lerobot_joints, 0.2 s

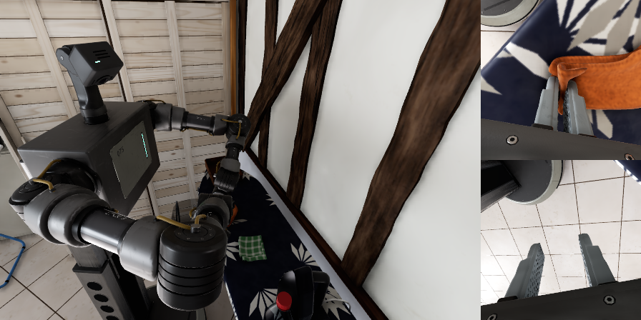R joints 98 26 -117 125 -68 5 115, 362 -199 1061, -21 -4 -98, 93 -33 -19, 40. L joints 83 10 -124 110 -66 -16 155, 389 147 935, -1 13 -99, 55 83 10, 7. Torso joints 919. Base. Camera 504 -624 1760, -5 85 -53, 100 6 1
{"right_j1.pos": 97.6, "right_j2.pos": 26.1, "right_j3.pos": -117.0, "right_j4.pos": 125.3, "right_j5.pos": -67.6, "right_j6.pos": 4.8, "right_j7.pos": 115.0, "right_grip.pos": 36, "left_j1.pos": 83.0, "left_j2.pos": 10.4, "left_j3.pos": -124.0, "left_j4.pos": 109.5, "left_j5.pos": -66.0, "left_j6.pos": -16.3, "left_j7.pos": 155.0, "left_grip.pos": 7, "t1.pos": 918.5, "forward.pos": 0.0, "left.pos": 0.0, "turn_left.pos": 0.0}

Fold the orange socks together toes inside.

{"right_j1.pos": 97.6, "right_j2.pos": 26.0, "right_j3.pos": -117.0, "right_j4.pos": 125.3, "right_j5.pos": -67.6, "right_j6.pos": 4.9, "right_j7.pos": 115.0, "right_grip.pos": 36, "left_j1.pos": 82.9, "left_j2.pos": 10.5, "left_j3.pos": -124.0, "left_j4.pos": 109.4, "left_j5.pos": -65.8, "left_j6.pos": -16.3, "left_j7.pos": 154.7, "left_grip.pos": 4, "t1.pos": 918.4, "forward.pos": 0.0, "left.pos": 0.0, "turn_left.pos": 0.0}
